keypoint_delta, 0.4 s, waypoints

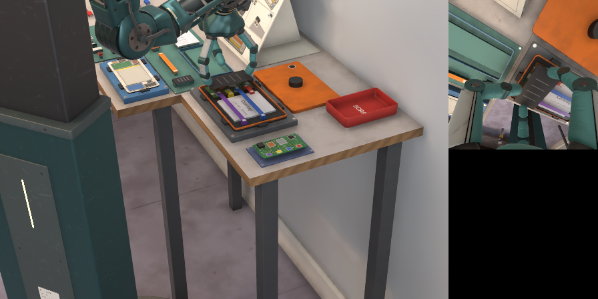R -32 781 1483, 0 100 0, 41 0 -91, 67, tips 0 -12 135, 48 28 152, -49 28 152. Base. Camera 836, -2 56 83, 100 4 0

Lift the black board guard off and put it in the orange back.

R561500490502500491494500509t500490506i469482493m532482493 B500500500
